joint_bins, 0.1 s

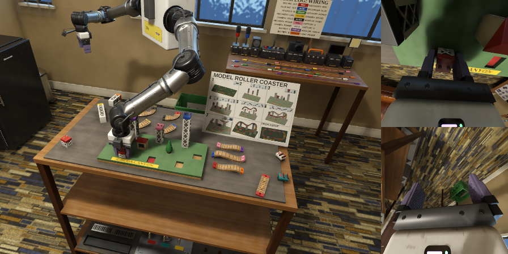R joints 35 66 -39 127 73 -100 50, 385 -340 207, 0 0 -100, 0 -100 0, 94. L joints 73 64 -106 79 89 -58 -119, 495 506 50, -1 -1 -100, -71 71 0, 40. Torso joints 421. Base. Camera 754 1316 782, -48 -65 -58, -83 56 6

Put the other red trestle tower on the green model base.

128 128 128 128 128 128 128 255 130 130 129 130 128 126 129 109 128 128 128 128
